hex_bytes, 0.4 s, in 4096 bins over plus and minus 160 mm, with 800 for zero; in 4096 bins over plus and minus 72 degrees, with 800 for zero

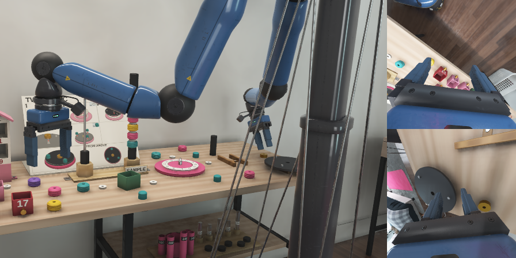R 331 437 1774, 26 89 -38, -52 46 72, 45. L -346 314 1034, 0 100 0, -51 0 -86, 94. Base. Camera 1273, 1 21 98, 100 -6 0

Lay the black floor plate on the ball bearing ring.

6657CE84283884788E867800800800800800800000800800800
